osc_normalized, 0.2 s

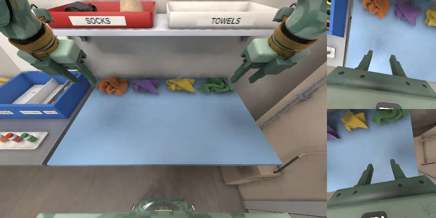R 479 -258 1075, 34 0 -94, 0 -100 0, 50. L 477 256 1074, 34 -1 -94, -1 -100 1, 50. Base. Head 0 50. Camera 180 0 1281, 64 0 -77, 0 -100 0

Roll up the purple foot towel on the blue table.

[0.002, 0.000, -0.101, 0.000, 0.000, 0.000, 0.10, 0.002, 0.003, -0.102, 0.000, 0.000, 0.000, 0.10, 0.000, 0.000, 0.000, 0.000, 0.000]
